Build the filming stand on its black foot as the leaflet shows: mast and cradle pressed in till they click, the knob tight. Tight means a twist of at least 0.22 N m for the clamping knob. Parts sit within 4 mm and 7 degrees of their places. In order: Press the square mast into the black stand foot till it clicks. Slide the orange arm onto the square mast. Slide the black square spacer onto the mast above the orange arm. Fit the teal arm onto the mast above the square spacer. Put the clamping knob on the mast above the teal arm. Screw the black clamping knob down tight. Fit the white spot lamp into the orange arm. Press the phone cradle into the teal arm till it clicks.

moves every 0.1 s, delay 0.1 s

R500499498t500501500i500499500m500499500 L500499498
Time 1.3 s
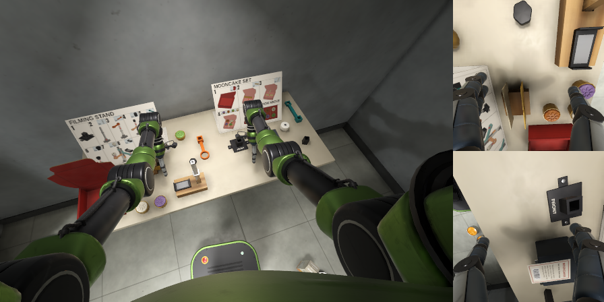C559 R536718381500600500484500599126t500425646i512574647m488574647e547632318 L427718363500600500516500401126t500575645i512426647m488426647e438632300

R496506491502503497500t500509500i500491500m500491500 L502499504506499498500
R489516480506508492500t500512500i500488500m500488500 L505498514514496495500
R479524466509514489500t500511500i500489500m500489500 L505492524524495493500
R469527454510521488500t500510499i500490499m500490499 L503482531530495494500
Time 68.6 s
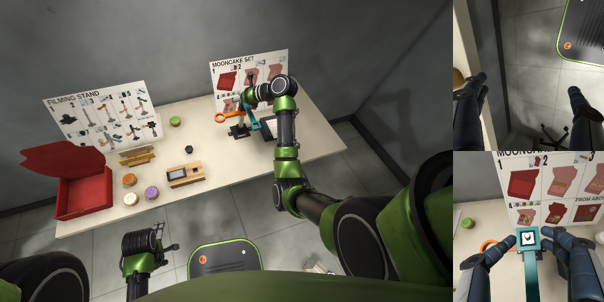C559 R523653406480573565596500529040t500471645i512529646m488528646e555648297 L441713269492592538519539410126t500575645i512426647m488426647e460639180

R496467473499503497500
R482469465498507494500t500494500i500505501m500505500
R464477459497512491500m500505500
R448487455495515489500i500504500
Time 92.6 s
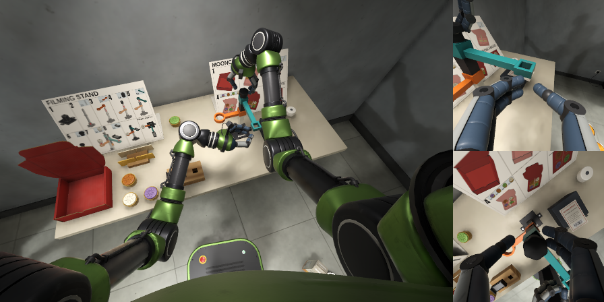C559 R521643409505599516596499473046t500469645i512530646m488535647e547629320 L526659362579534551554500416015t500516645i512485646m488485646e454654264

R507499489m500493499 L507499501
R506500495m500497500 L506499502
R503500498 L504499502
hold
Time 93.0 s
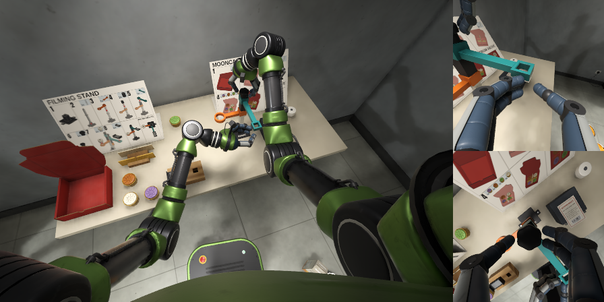C559 R523643406505599516596500473044t500469645i512530646m488529646e548632318 L528659363579534551554500416015t500516645i512485646m488485646e455653266

Rm500501500 L501499499
hold
hold
hold
R500499499500479500500 L499500499
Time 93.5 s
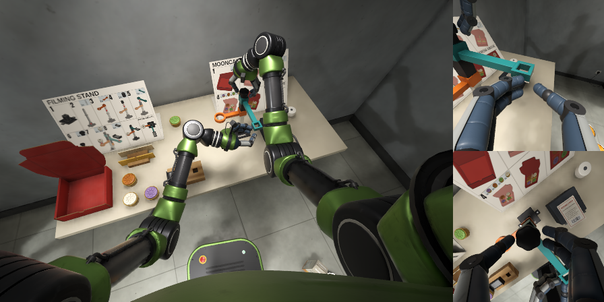C559 R523643406505599516596500473045t500469645i512530646m488530647e548632318 L529659363579534551554500416015t500516645i512485646m488485646e455653266

R500499499500461500500t500504500i500497500m500496500 L498500499
R500499499500460500500i500496500m500495500
R499499498500472501500t500504500i500496500m500495500
R499499498500486501500t500504500i500496500m500495500 L499499498
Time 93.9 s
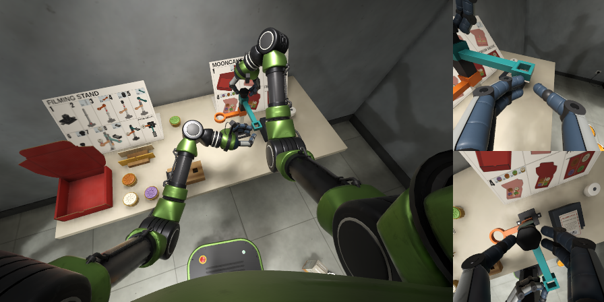C559 R523643405500599517600499507038t500472645i512527646m488527646e549629321 L528659363579534551554500416015t500516645i512485646m488485646e455653266

R499499498500497500500t500500501i500501500m500499500
R499499499500521500500t500508498i500494499m500494499
R498499499500546499500t500519493i500486496m500486495
R498499500500566500500t500523491i500483495m500482494
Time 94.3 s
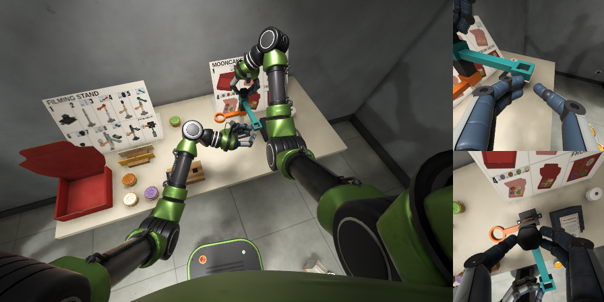C559 R523643405500599517600500503033t500475645i512525646m488524647e549629321 L528659363579534551554500416015t500516645i512485646m488485646e455653266

R498499500500574500500t500520492m500484495
R499499501501577500500t500522492i500483495m500482495
R500498501502574500500t500520493i500484496m500483495
R500498500502554500500i500485496m500484495 L500499499
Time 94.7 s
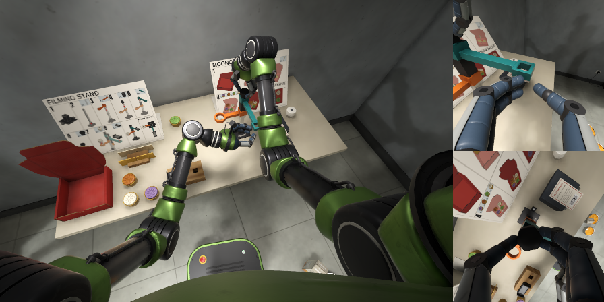C559 R523644406512599510571498430031t500476644i512524646m488523646e545633316 L528659363579534551554500416015t500516645i512485646m488485646e455653266

Rt500519493i500486496m500485495
Rt500517494i500487496m500486496
R501498499501504499500i500488497m500487496
Rt500516495
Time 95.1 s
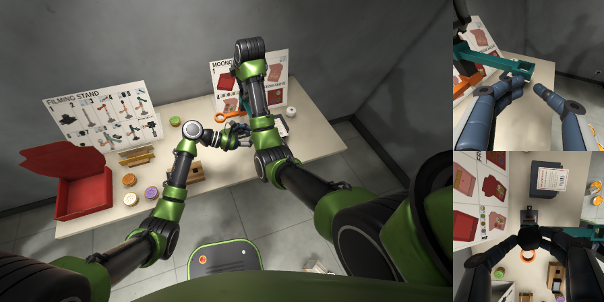C559 R523643406515599506542499409031t500476645i512524646m488523646e541633315 L528659363579534551554500416015t500516645i512485646m488485646e455653266

Ri500489497m500488496
Rt500515495
Rt500508498i500494499m500494499
R501499499500498500500t500501500i500499500m500499500
R501499498500486500500t500499500i500501500m500501500
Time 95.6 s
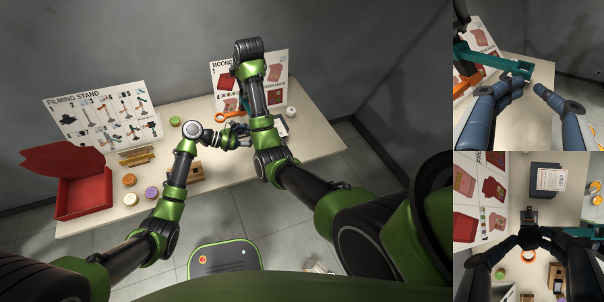C559 R523643406516599506541499409032t500475645i512524646m488524646e540633315 L528659363579534551554500416015t500516645i512485646m488485646e455653266

R501499497500464500500t500498500i500503500m500503500
R501499497500445500500t500497500i500504500m500504500
R501499497500432501500
R501499497500428501500
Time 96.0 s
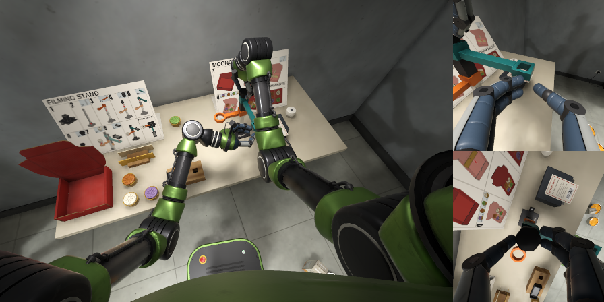C559 R523644406513598511573498432039t500471645i512528647m488527647e543634315 L528659363579534551554500416015t500516645i512485646m488485646e455653266

R501498497500426501500
R500498498500437502500i500495500m500495500
R499498498500457502500i500495500
R499499498500477502500i500495500
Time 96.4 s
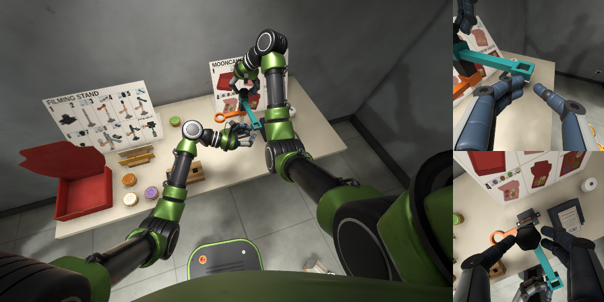C559 R523643405501598517600499501039t500471645i512527647m488526647e549630320 L528659363579534551554500416015t500516645i512485646m488485646e455653266

R499499498500490501500t500509498i500495498m500495498
R499499499500509500500t500520494i500486496m500486496
R498499500499534500500t500529488i500479492m500479492
R498499500499557500500t500522491i500482494m500482494
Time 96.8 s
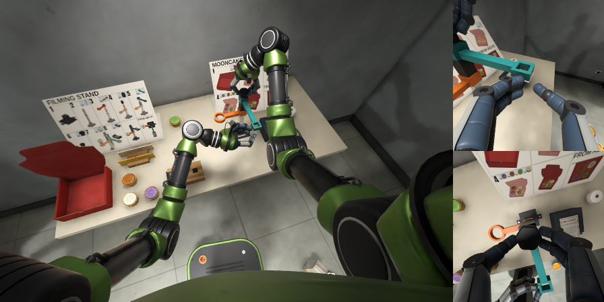C559 R523644405499599517600500509031t500475644i512524646m488523646e549629322 L528659363579534551554500416015t500516645i512485646m488485646e455653266

R498499500500571500500t500522492i500481494
R499499501501576500500t500520493i500482494
R499499501501577500500i500483495m500483495
R500498501502564500500t500519494m500484495
